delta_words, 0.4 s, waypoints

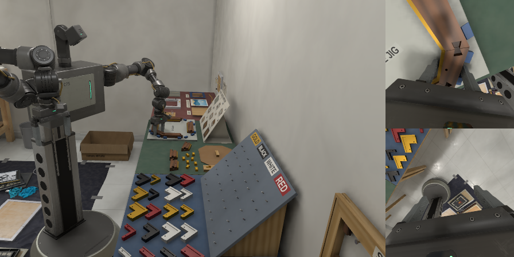R -489 471 1045, 0 100 0, -52 0 -85, 110. L -194 817 1956, 0 100 0, -68 0 -73, 56. Base. Camera 1643, 2 37 93, 100 -5 0

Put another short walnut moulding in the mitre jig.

R right 0 L up 12 tipaway 0 B500500500
